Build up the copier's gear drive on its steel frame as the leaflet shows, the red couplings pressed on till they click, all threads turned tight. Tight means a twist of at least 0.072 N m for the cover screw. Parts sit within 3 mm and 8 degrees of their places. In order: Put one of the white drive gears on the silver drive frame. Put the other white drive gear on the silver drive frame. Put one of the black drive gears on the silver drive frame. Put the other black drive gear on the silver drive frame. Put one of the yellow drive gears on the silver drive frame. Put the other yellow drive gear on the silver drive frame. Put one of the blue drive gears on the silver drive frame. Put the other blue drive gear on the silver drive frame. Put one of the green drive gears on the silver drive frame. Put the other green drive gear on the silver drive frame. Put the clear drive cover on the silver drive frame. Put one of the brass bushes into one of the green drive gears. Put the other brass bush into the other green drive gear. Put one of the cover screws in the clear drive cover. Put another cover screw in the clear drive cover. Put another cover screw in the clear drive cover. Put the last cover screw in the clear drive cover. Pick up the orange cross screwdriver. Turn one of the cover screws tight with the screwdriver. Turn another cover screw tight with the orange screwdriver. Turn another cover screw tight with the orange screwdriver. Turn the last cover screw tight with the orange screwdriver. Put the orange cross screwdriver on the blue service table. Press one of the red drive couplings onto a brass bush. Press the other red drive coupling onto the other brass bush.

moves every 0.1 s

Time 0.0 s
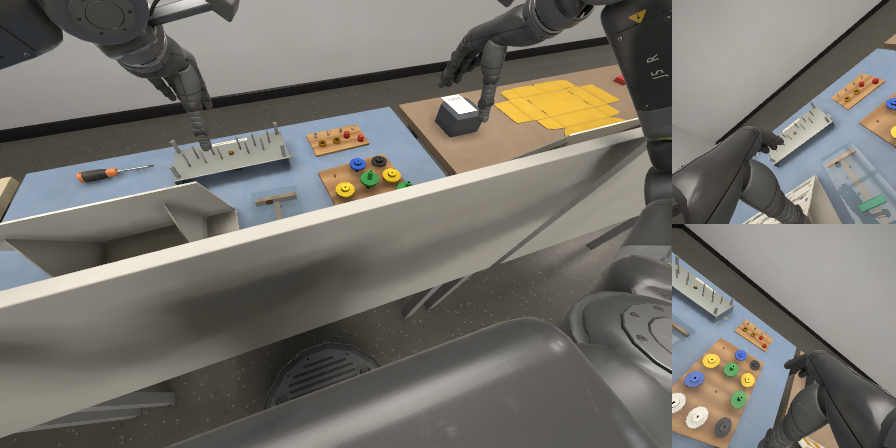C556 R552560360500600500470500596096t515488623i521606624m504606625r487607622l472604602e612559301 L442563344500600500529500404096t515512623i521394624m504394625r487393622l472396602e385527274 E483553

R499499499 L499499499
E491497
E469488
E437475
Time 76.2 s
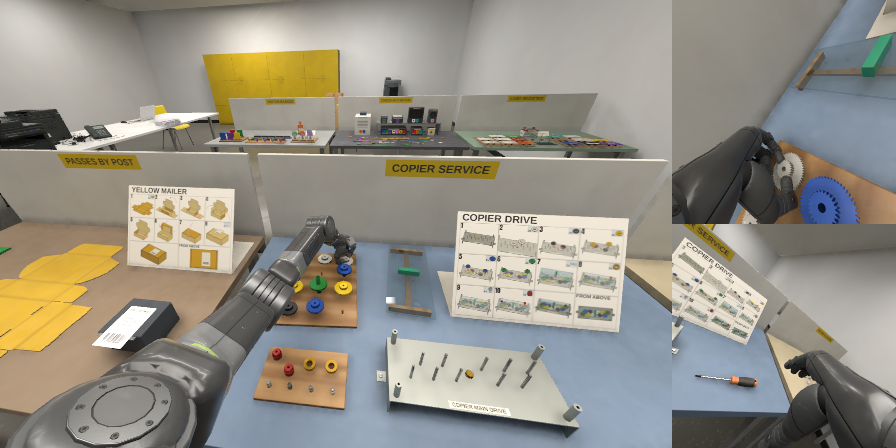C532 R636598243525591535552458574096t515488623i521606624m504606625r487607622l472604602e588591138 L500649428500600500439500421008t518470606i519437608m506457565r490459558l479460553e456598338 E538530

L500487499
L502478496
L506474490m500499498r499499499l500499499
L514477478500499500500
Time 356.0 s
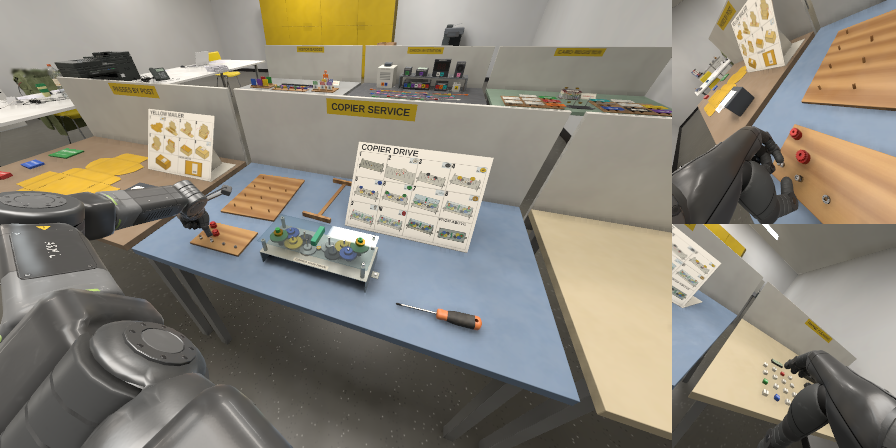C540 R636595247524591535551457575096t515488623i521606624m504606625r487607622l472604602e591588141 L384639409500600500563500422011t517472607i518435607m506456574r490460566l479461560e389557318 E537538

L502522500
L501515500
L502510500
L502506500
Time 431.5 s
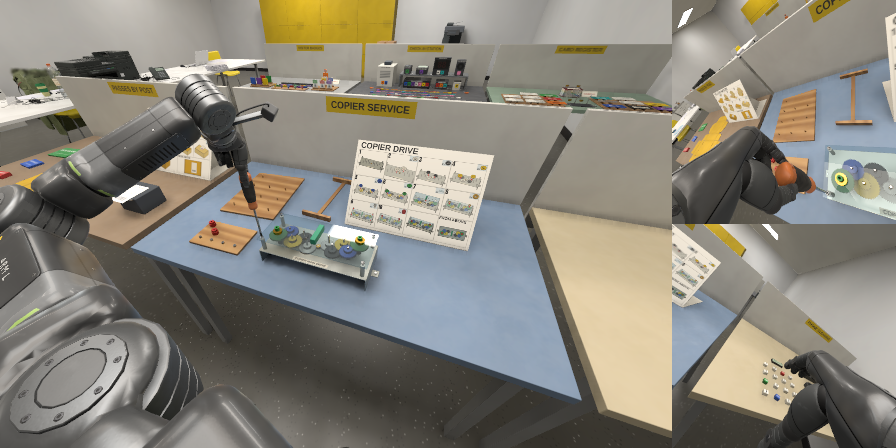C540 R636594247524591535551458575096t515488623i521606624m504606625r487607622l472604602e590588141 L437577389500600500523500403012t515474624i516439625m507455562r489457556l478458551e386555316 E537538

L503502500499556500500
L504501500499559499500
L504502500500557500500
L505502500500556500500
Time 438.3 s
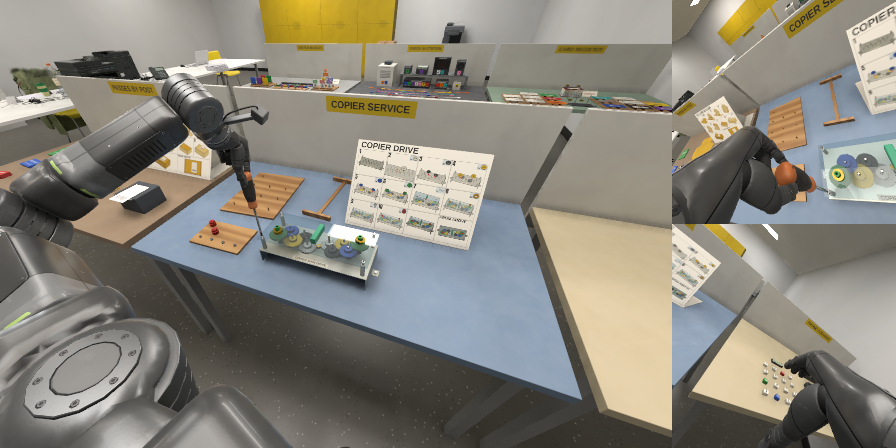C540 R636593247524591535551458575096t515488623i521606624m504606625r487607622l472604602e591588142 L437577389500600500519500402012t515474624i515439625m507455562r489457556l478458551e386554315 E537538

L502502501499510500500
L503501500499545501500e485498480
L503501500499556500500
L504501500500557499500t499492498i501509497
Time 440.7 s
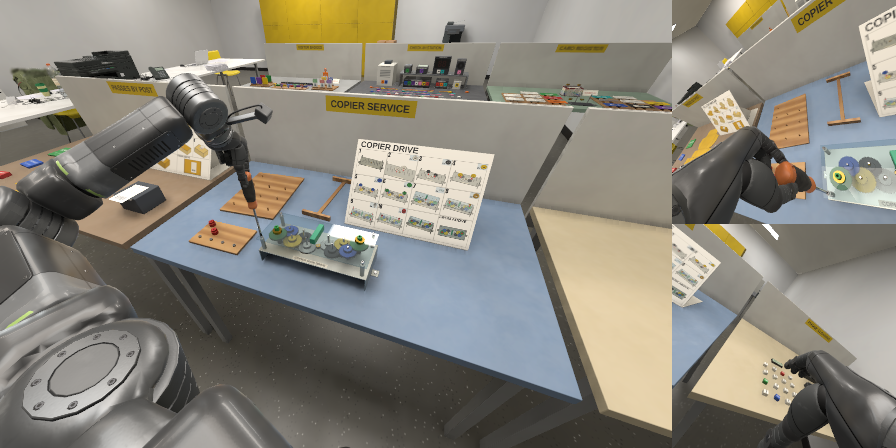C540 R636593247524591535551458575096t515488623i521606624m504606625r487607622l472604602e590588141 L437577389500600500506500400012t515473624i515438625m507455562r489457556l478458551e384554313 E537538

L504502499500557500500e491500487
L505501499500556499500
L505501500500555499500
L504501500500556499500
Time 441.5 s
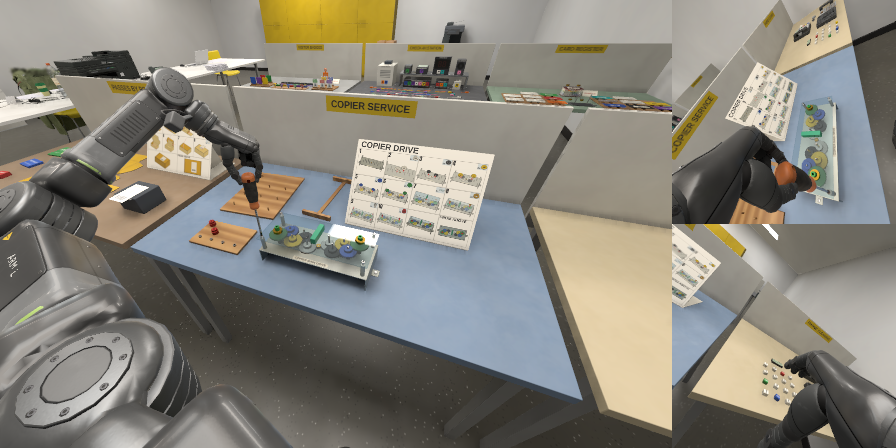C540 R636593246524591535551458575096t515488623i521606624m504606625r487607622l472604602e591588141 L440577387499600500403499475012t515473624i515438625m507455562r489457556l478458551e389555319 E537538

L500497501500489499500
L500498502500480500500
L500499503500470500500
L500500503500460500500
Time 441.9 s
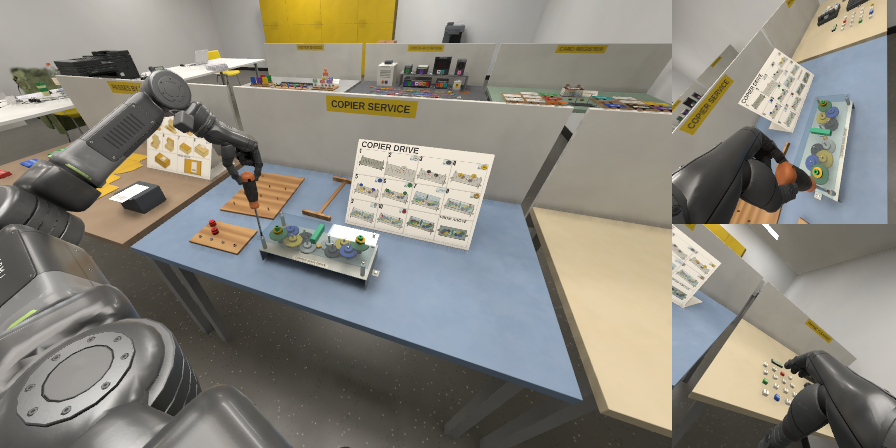C540 R636593246524591535551458575096t515488623i521606624m504606625r487607622l472604602e591588141 L440576388499600499413499450012t515474624i515438625m507455562r489457556l478458551e386554315 E537538

L499500503500452500500
L498500502500448500500e492500489
L497501502500446500500
L497501502500445500500
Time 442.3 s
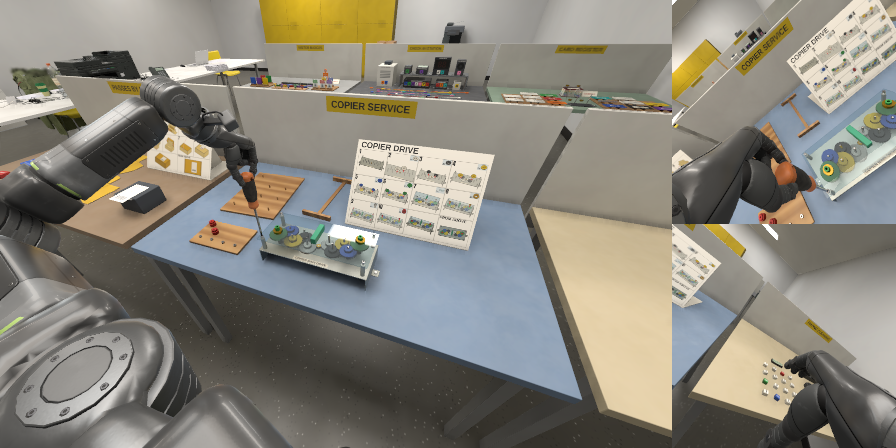C540 R636593247524591535551457575096t515488623i521606624m504606625r487607622l472604602e591588142 L438577389500600499466499406012t515474624i515438625m507455562r489457556l478458551e383554310 E537538

L497502502500442500500
L497502501500445500500
L500502501500481501500
L503502502499526501500
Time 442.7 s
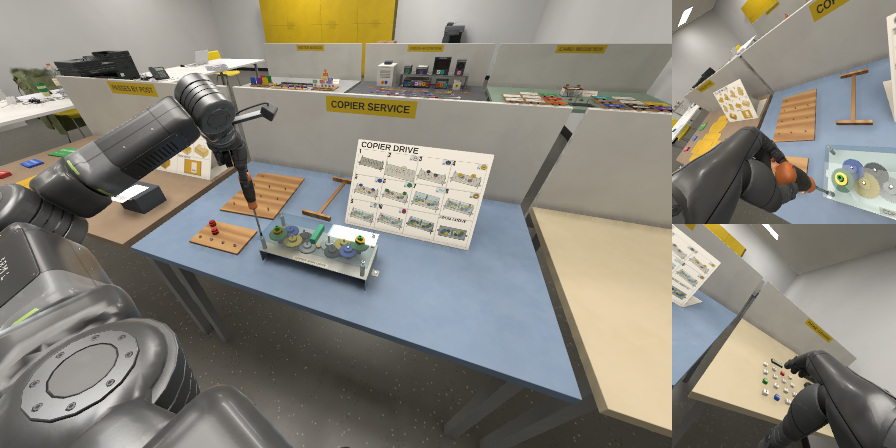C540 R636593247524591535551458575096t515488623i521606624m504606625r487607622l472604602e591588141 L437577389501600500527500404012t515473624i515438625m507455562r489457556l478458551e387554316 E537538

L503502500499552500500
L503502499500557500500
L504502499500556500500e495502493
L505502500500556499500
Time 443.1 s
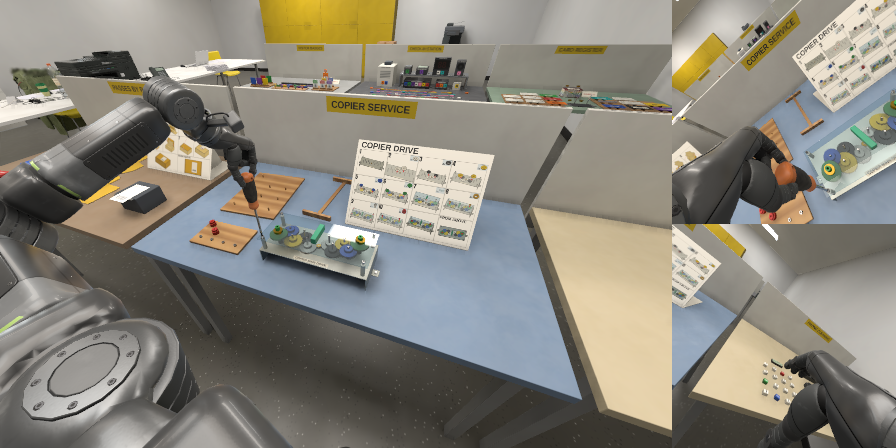C540 R636593247524590535551457575096t515488623i521606624m504606625r487607622l472604602e591588142 L439577389499600500455499411012t515474624i515438625m507455562r489457556l478458551e383553310 E537538

L506501500500556499500
L504501499500558499500
L503501497500553499500
L502501498500532499500
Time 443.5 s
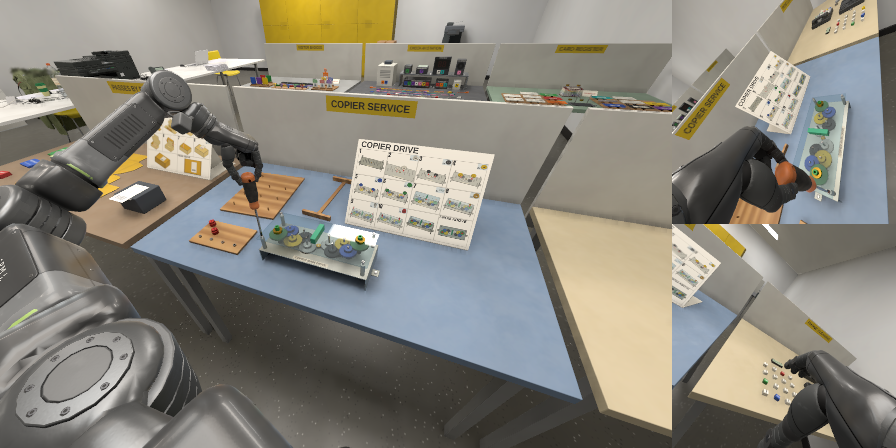C540 R636593247524591535551458575096t515488623i521606624m504606625r487607622l472604602e591588141 L440577388499600500406499467012t515473624i515438625m507455562r489457556l478458551e388555317 E537538

L502501500500513499500
hold
hold
L501499501499499500500
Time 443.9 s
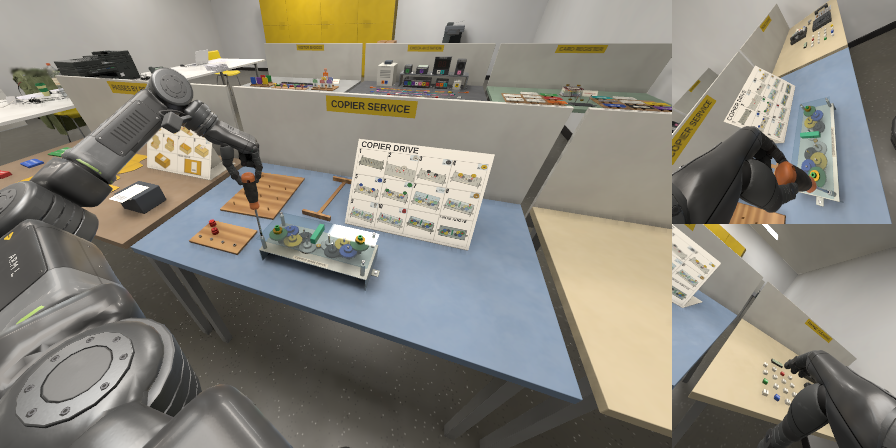C540 R636593247524591535551457575096t515488623i521606624m504606625r487607622l472604602e591588142 L440577387500600500403500477012t515473624i515438625m507455562r489457556l478458551e389555319 E537538

L501497501499496500500
L501497502500491500500
L501498502500484500500
L500499502500475500500
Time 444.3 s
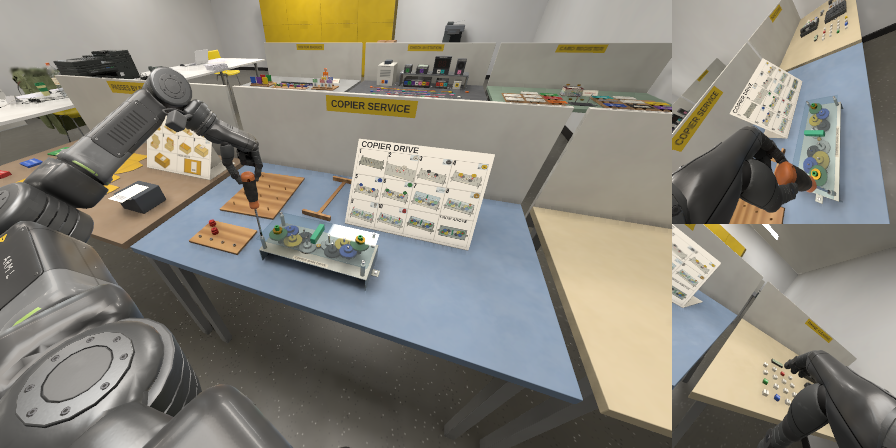C540 R636593246524591535551458575096t515488623i521606624m504606625r487607622l472604602e591588141 L440576388499600500406499465012t515474624i515438625m507455562r489457556l478458551e388555317 E537538

L499499502500465500500
L498500503500456500500
L498500503500449500500
L498500503500446500500e495500493
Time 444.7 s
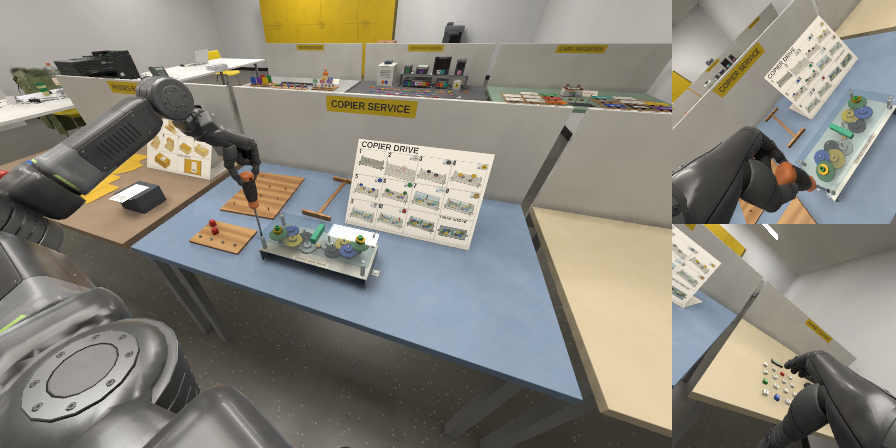C540 R636593247524591535551457575096t515488623i521606624m504606625r487607622l472604602e591588141 L439577389499600499441499419012t515474624i515438625m507455562r489457556l478458551e383553310 E537538

L498501502501445500500
L497501502500444500500
L496502501500441500500
L498502501500461500500
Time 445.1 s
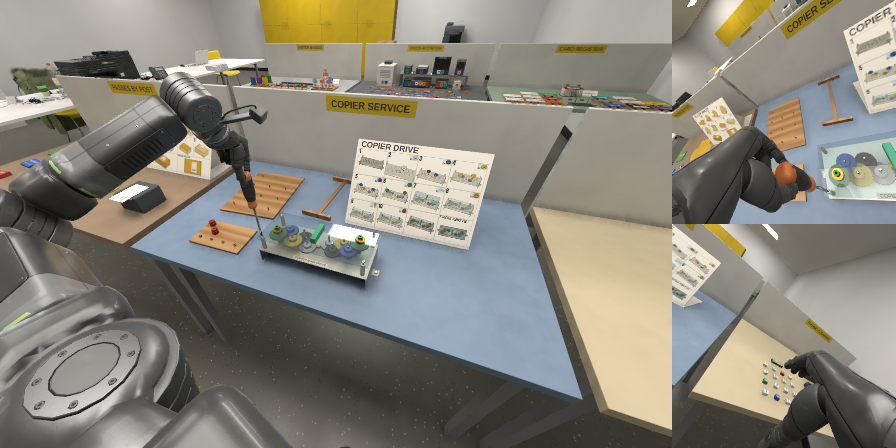C540 R636593247524591535551458575096t515488623i521606624m504606625r487607622l472604602e591588142 L437576389501600500517500401012t515474624i515438625m507455562r489457556l478458551e386554315 E537538

L502502501500506500500
L504502501499542501500
L503501500499555500500t500492497i502509497
L504501500500556500500e492501489
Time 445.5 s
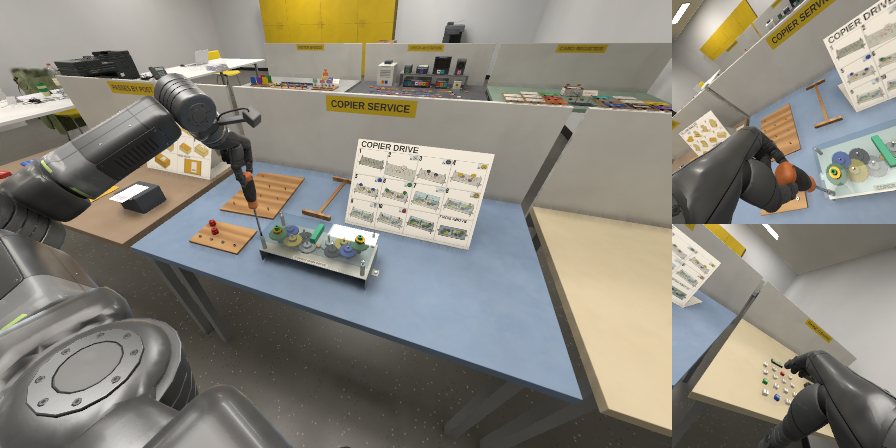C540 R636593247524591535551457575096t515488623i521606624m504606625r487607622l472604602e591588142 L438577389500600499482499402012t515474624i516438625m507455562r489457556l478458551e383553311 E537538

L505501500500555499500
L505501499500556499500
L504501498500557499500
L504500497500557499500
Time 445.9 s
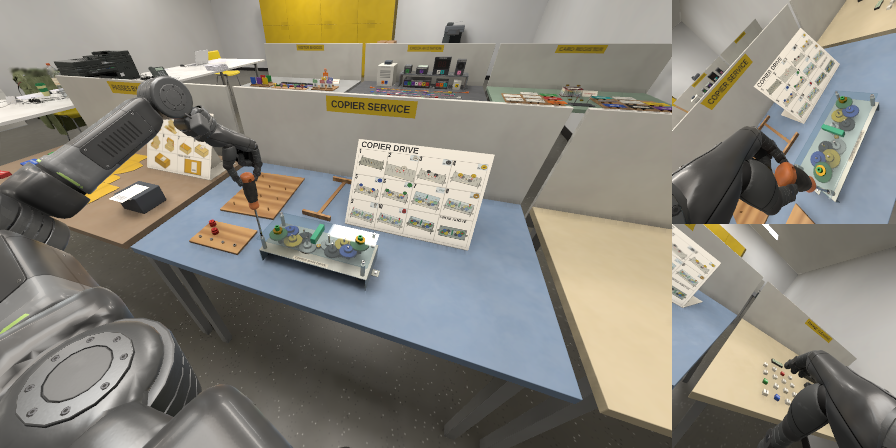C540 R636593247524591535551458575096t515488623i521606624m504606625r487607622l472604602e591588142 L439577388499600500418499443012t515474624i516439625m507455562r489457556l478458551e385554313 E537538

L503499498500541499500
L502497500500518500500
L501496500500497500500
L500497500500487500500
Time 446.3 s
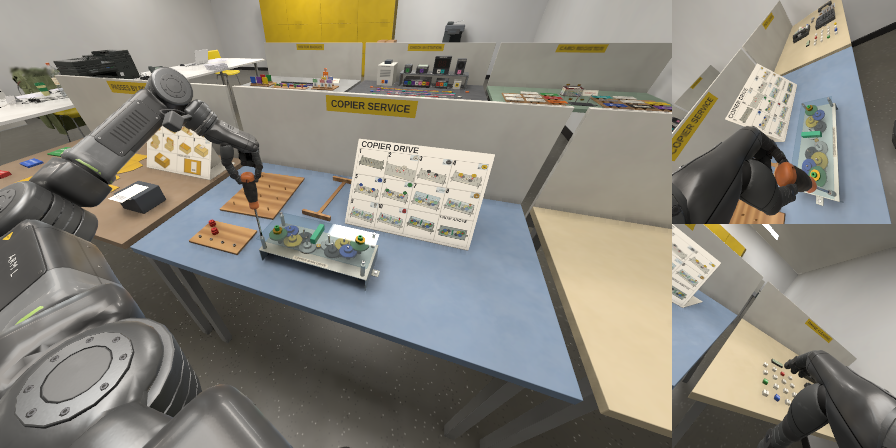C540 R636593246524591535551458575096t515488623i521606624m504606625r487607622l472604602e591588141 L440577387500600500404500473012t514474624i516439625m507455562r489457556l478458551e389555318 E537538

L500498501500477500500
L499499503500468500500
L499500503500458500500t502491498
L498501503500450500500
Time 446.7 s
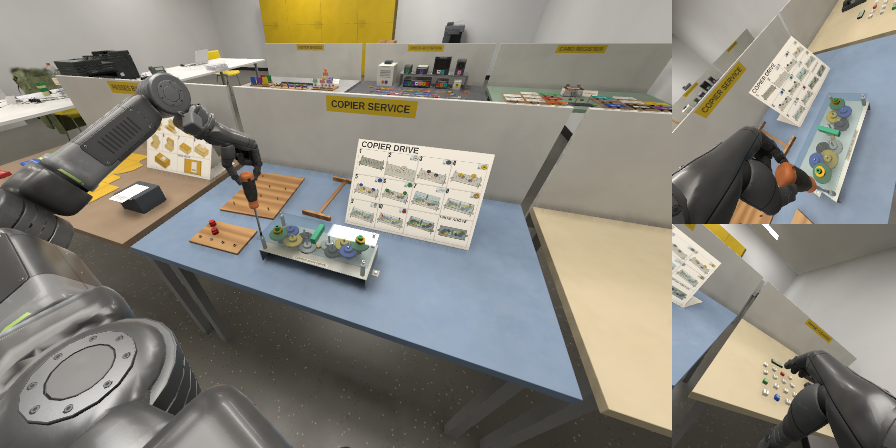C540 R636593246524591535551458575096t515488623i521606624m504606625r487607622l472604602e591588141 L439577388500600499424499435012t515474624i516439625m507455562r489457556l478458551e384554312 E537538

L498500503500447500500e494498491
L498500502500446500500
L497500502500445500500
L497501502500442500500
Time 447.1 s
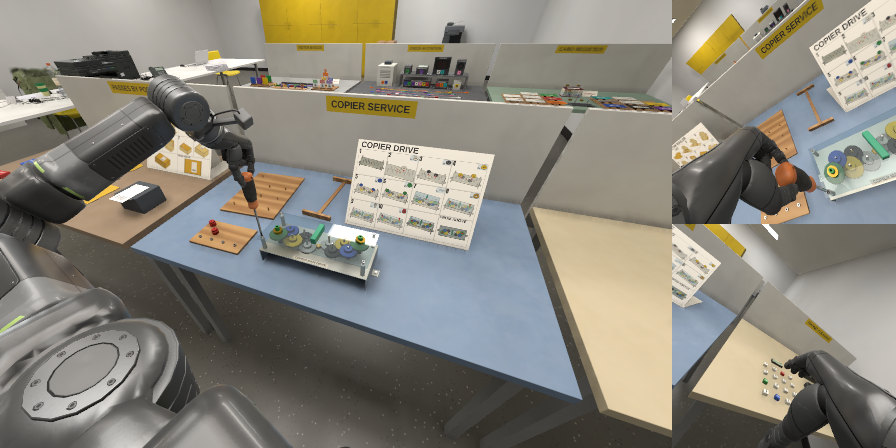C540 R636593247524591535551458575096t515488623i521606624m504606625r487607622l472604602e591588142 L438577389500600500489500401012t515474624i516439625m507455562r489457556l478458551e383553311 E537538

L497502501500450500500
L501502501499491501500
L504501501499533501500
L503501500499554500500e484498478
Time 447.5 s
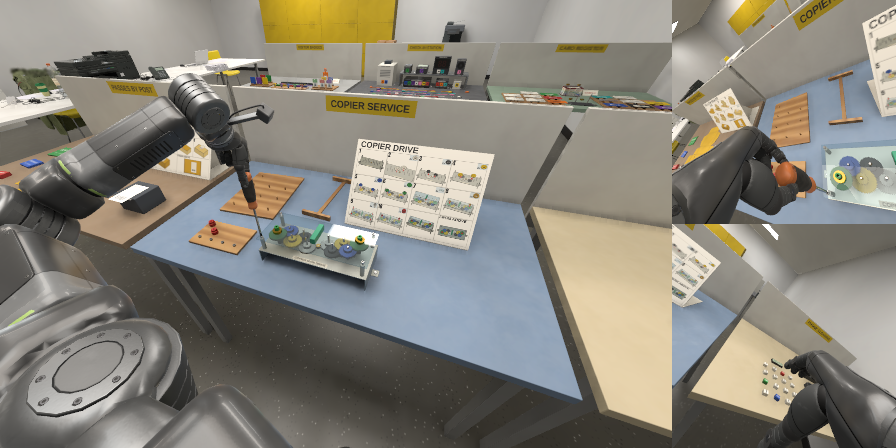C540 R636593246524591535551458575096t515488623i521606624m504606625r487607622l472604602e590588141 L437577389500600500508500400012t515474624i516439625m507455562r489457556l478458551e385553313 E537538

L503501499500557499500
L504501499500556499500
L505501499500556500500
L505501499500557500500
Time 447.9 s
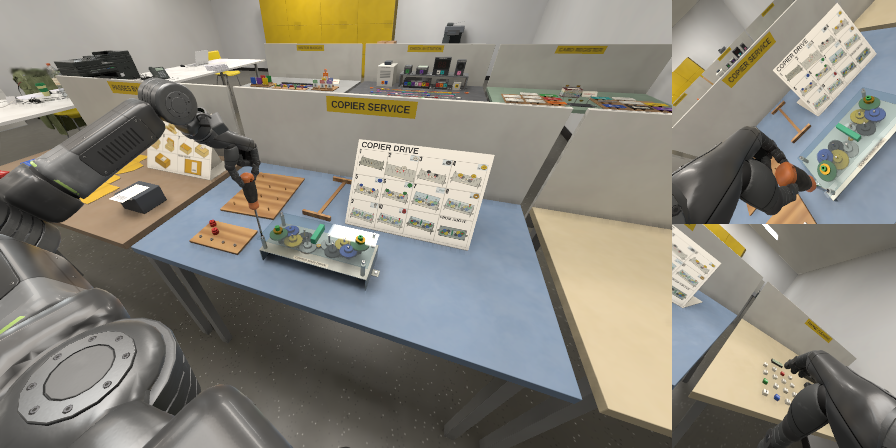C540 R636593247524591535551457575096t515488623i521606624m504606625r487607622l472604602e591588142 L439577389499600500436499423012t516475624i516439625m507455562r489457556l478458551e383554311 E537538

L504501498500558499500
L503499498500549499500
L502497499
L502497500500503499500
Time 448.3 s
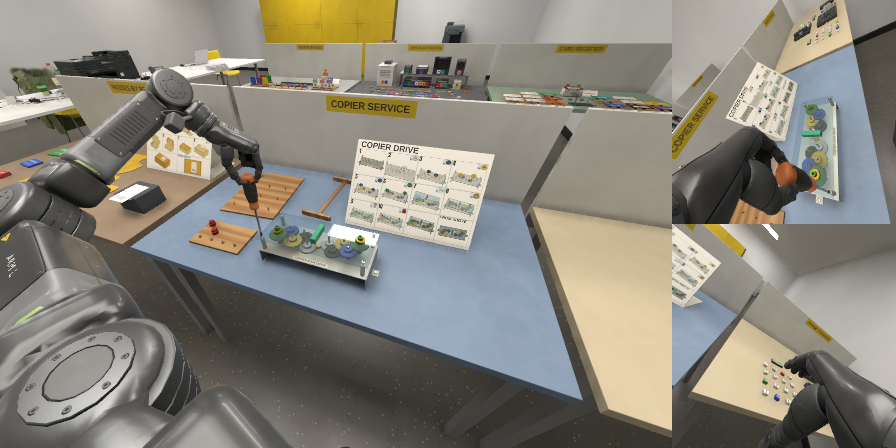C540 R636593246524591535551458575096t515488623i521606624m504606625r487607622l472604602e591588141 L440577387499600500403499475012t516474624i516439625m507455562r489457556l478458551e389555318 E537538

L501497501500490499500
L500498501500481500500
L500498502500471500500
L499499503500461500500
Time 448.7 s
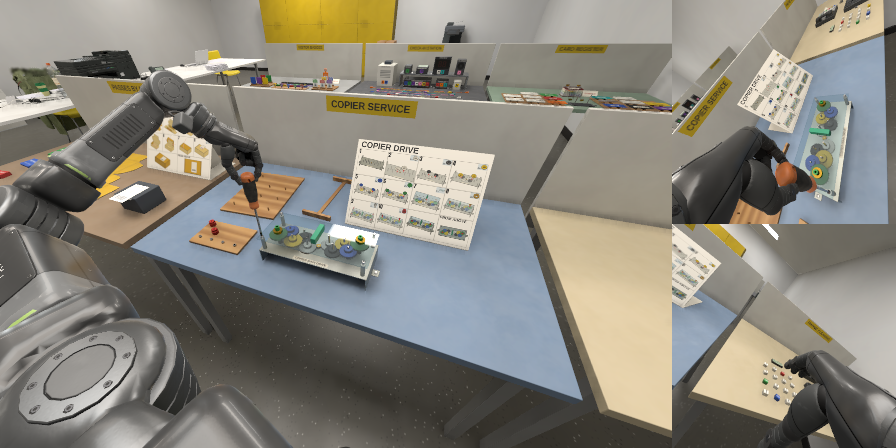C540 R636593246524591535551458575096t515488623i521606624m504606625r487607622l472604602e591588141 L440577388499600500413499451012t516474624i516439625m507455562r489457556l478458551e386554314 E537538

L498500503500453500500
L498500503500448500500e493499490
L498500503500445500500
L497500502500445500500
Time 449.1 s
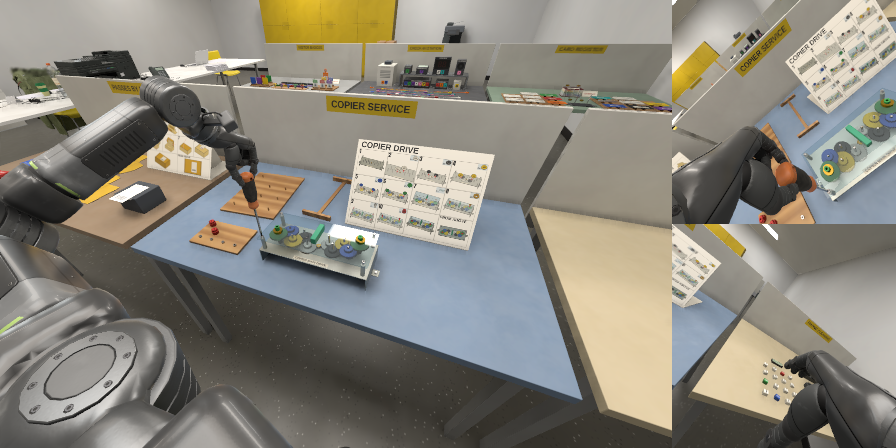C540 R636593247524591535551457575096t515488623i521606624m504606625r487607622l472604602e591588142 L438577389500600500465499406012t516474624i516439625m507455562r489457556l478458551e383553310 E537538

L497501501500443500500
L497502501500443500500
L500502501500477500500
L503502501499523501500
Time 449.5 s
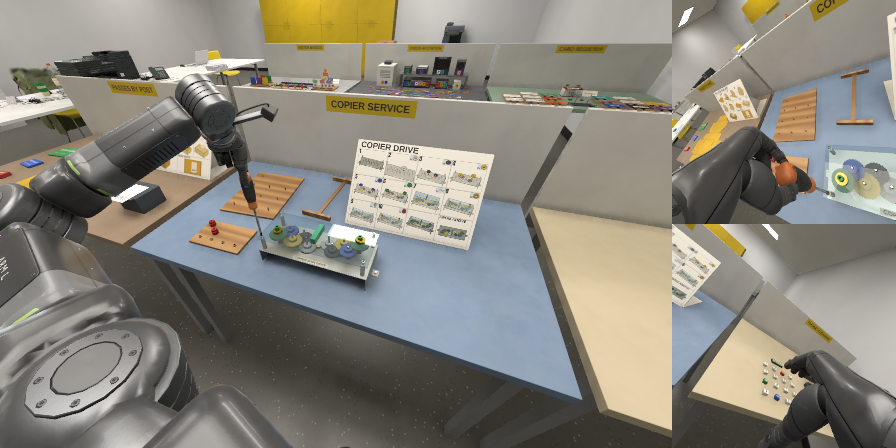C540 R636593247524591535551458575096t515488623i521606624m504606625r487607622l472604602e591588141 L437577389501600501528500404012t516474624i516439625m507455562r489457556l478458551e387554316 E537538

L503501500499551501500
L504501499499556500500e488500483
L504501500500556499500
L505501500500556499500
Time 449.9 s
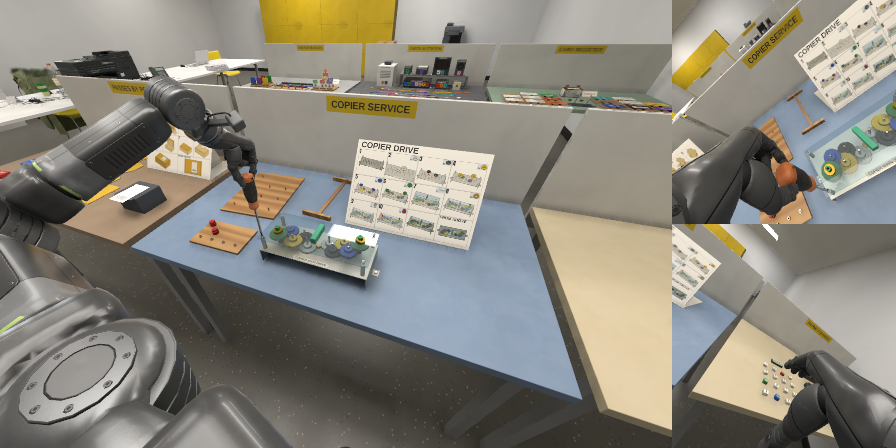C540 R636593247524590535551457575096t515488623i521606624m504606625r487607622l472604602e591588142 L439577389499600500457499410012t516474624i516439625m507455562r489457556l478458551e383554310 E537538

L505501499500556499500
L505501498499558500500
L504500497500553500500
L503500498500534499500
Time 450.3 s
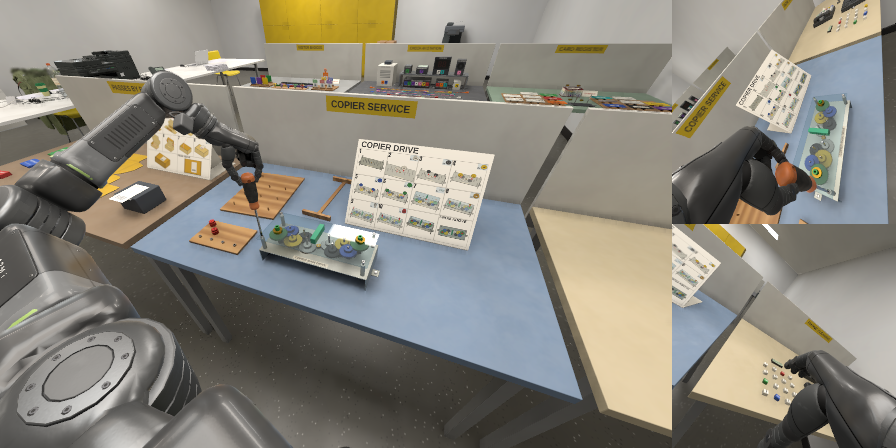C540 R636593247524591535551458575096t515488623i521606624m504606625r487607622l472604602e591588141 L440577388499600500406499466012t516474624i516439625m507455562r489457556l478458551e388555317 E537538

L501500499500514499500
hold
L501500500
hold
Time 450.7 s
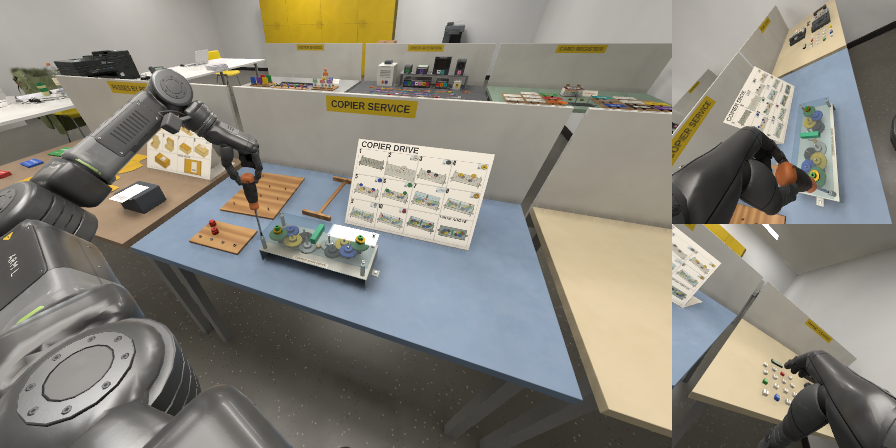C540 R636593247524591535551457575096t515488623i521606624m504606625r487607622l472604602e591588141 L440577387500600500402500478012t516474624i516439625m507455562r489457556l478458551e389555319 E537538

L501499501499498500500
L501497501499497500500
L501497501500493500500
L501497502500487500500
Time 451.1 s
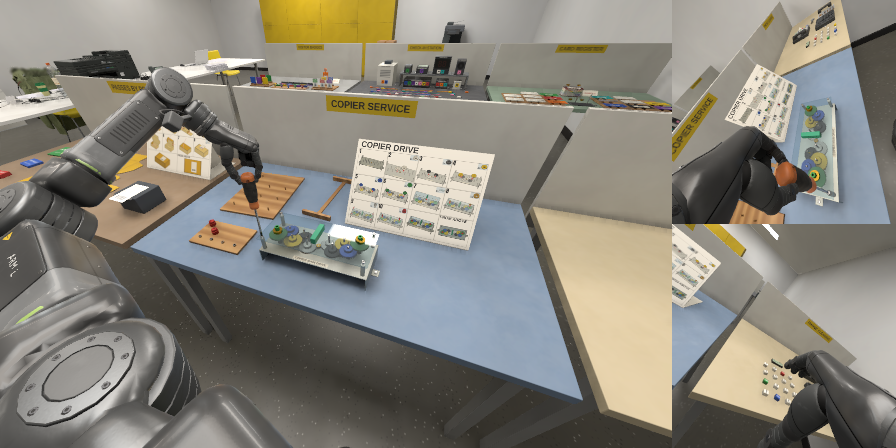C540 R636593246524591535551458575096t515488623i521606624m504606625r487607622l472604602e591588141 L440577387500600500404500473012t516474624i516439625m507455562r489457556l478458551e389555318 E537538

L500499502500478500500
L499499502500469500500
L499500502500459501500
L498500503500451501500
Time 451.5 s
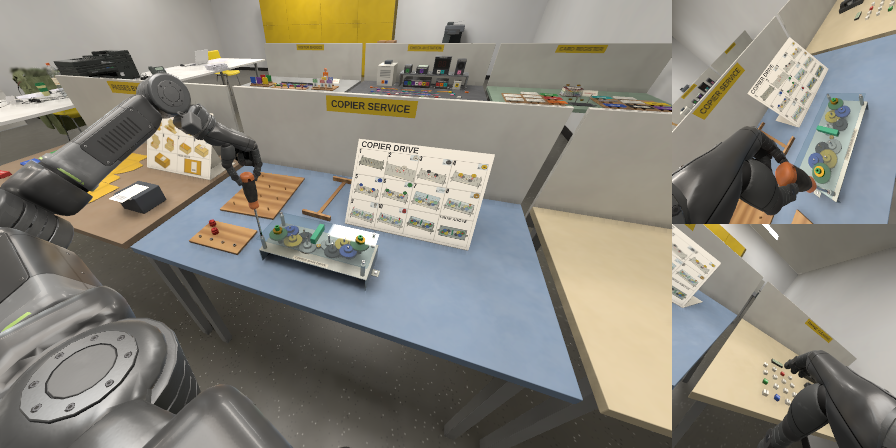C540 R636593246524591535551458575096t515488623i521606624m504606625r487607622l472604602e591588141 L439577388499600499423499437012t516474624i516439625m507455562r489457556l478458551e384554312 E537538

L498500503500447500500e493499490
L498500503500445500500
L497501502500444500500
L497502501500442500500
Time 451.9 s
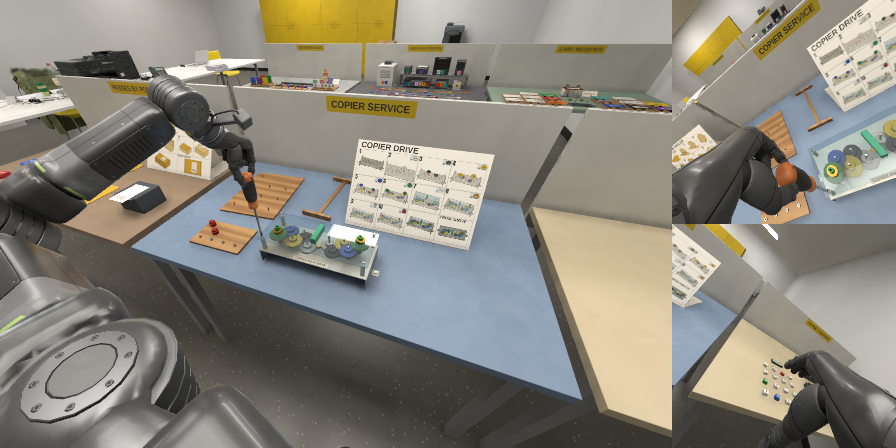C540 R636593247524591535551458575096t515488623i521606624m504606625r487607622l472604602e591588142 L438577389500600499487499401012t516474624i516439625m507455562r489457556l478458551e383553311 E537538

L497502500500447500500
L500502501500487500500
L504501502499530501500
L503501500499553501500
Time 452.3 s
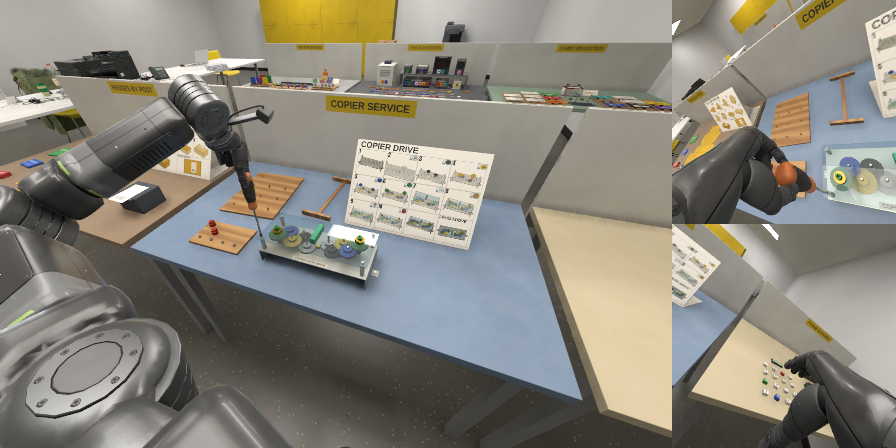C540 R636593247524591535551458575096t515488623i521606624m504606625r487607622l472604602e590588141 L437577389500600500510500401012t516474624i516439625m507455562r489457556l478458551e385554313 E537538

L504501499500557500500e489499484
L504501499500556499500e496503494
L505501500500555499500t502490498i500507498
L505501500500556499500
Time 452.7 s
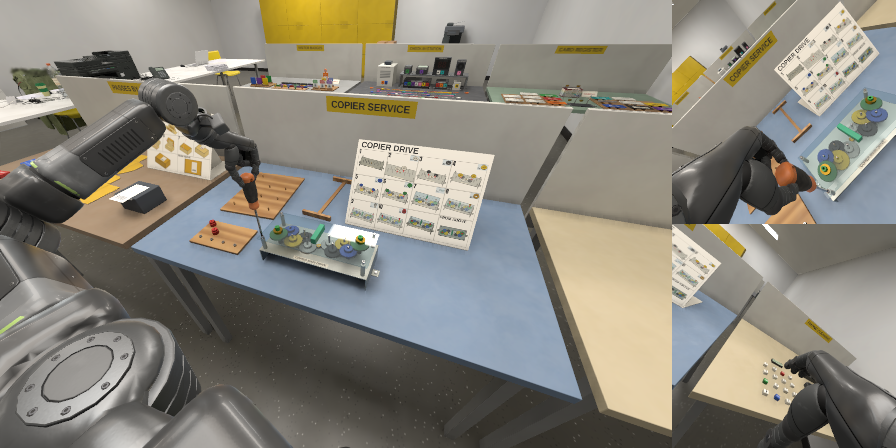C540 R636593247524591535551457575096t515488623i521606624m504606625r487607622l472604602e591588142 L439577389499600500437499422012t516474624i516439625m507455562r489457556l478458551e383554311 E537538

L504501498500558500500
L503500497500550499500
L502498498
L501497500499505500500t499492499i501508498
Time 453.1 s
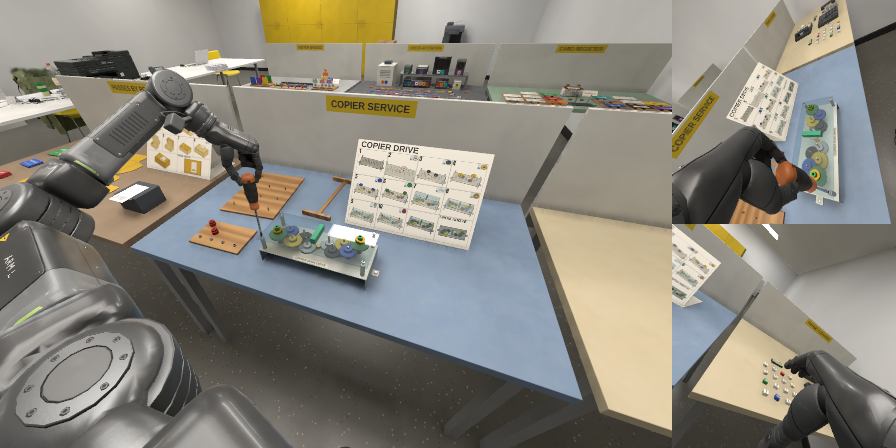C540 R636593246524591535551458575096t515488623i521606624m504606625r487607622l472604602e591588141 L440577387500600500403500474012t517474624i515439625m507455562r489457556l478458551e389555318 E537538

L501497501500491500500
L501497501500482500500
L500498502500471500500
L499499503500462500500
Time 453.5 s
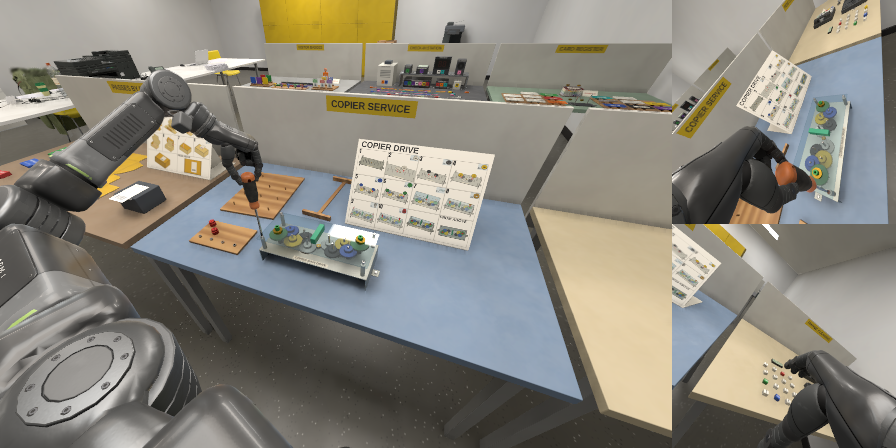C540 R636593246524591535551458575096t515488623i521606624m504606625r487607622l472604602e591588141 L440577388499600500412499453012t516474624i515439625m507455562r489457556l478458551e386554315 E537538

L498501503500453500500
L498501503500448500500
L498501502500446500500
L497501502500445500500
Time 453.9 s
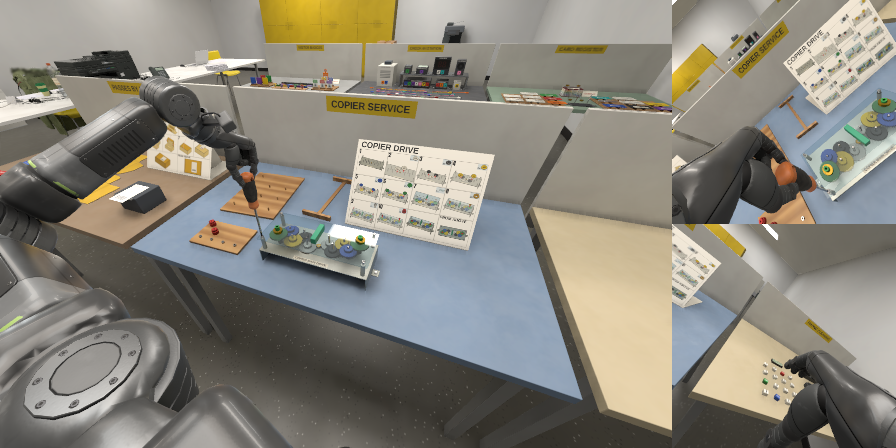C540 R636593247524591535551457575096t515488623i521606624m504606625r487607622l472604602e591588142 L438577389499600499463499407012t516474624i515439625m507455562r489457556l478458551e383553310 E537538

L497502502500443500500
L497502502500441500500
L499502501500472500500
L503503501499519500500e492500491
